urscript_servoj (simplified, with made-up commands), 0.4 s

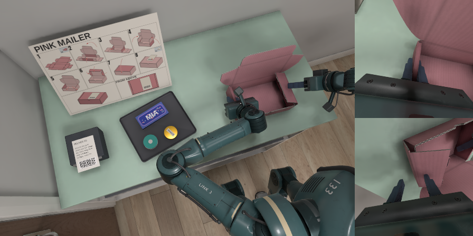R joints 87 51 -92 120 -112 60 -101, 467 -113 84, 41 34 -85, -1 93 36, 52. L joints 65 40 -84 120 -153 84 -99, 492 126 29, 68 1 -74, 1 -100 -1, 9. Torso joints 372. Base. Camera 188 422 958, 29 -7 -95, -25 -97 0
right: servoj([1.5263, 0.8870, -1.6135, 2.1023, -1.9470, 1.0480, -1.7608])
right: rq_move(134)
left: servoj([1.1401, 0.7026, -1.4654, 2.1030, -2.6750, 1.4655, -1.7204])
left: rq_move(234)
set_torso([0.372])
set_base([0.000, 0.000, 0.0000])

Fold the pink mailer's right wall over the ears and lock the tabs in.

right: servoj([1.4984, 0.7454, -1.6403, 2.1066, -2.1903, 1.1192, -1.5530])
right: rq_move(152)
left: servoj([1.1275, 0.7002, -1.4798, 2.0965, -2.6963, 1.4549, -1.7144])
left: rq_move(255)
set_base([0.000, 0.000, -0.0001])
